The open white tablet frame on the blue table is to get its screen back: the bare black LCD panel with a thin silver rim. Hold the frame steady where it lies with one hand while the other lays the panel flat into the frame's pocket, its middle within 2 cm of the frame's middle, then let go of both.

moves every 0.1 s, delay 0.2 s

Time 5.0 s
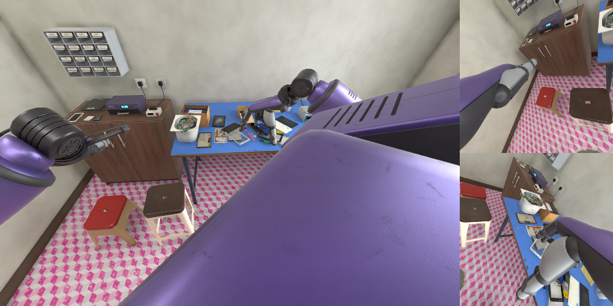C542 R539629435500600500426500568168t526481716i541682718m511683719r483570616l463568604e661601351 L380627357500600500574500433051t598318630i547250672m508232679r469246671l430285649e348587232

Re494502520 L501519499t495498500e504531504
Re494502521 L501520499t496498500e504531504
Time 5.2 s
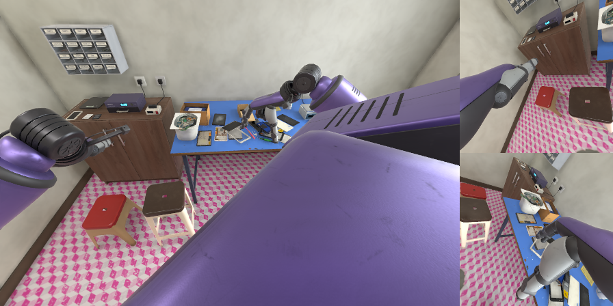C542 R540625434500600500426500568168t526481716i541682718m511683719r483570616l463568604e661599352 L381627356500600500574500433052t600319630i546250671m508232679r469246671l430285649e349589232

Re494502521 L501521500t497499500e504532504
Re494502520 L501522500t502501500e504533504
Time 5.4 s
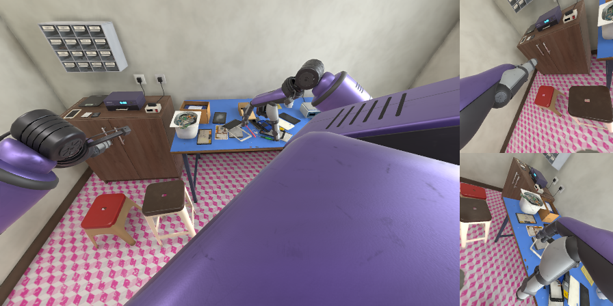C542 R541621433500600500426500568168t526481716i541682718m511683719r483570616l463568604e661598353 L382627355500600500574500433051t597318630i546250671m508232679r469246671l430285649e351591231

R501498499e494502520 L501522499t499500500e504533504
R501498499e494502520 L501522499t502501500e504533503
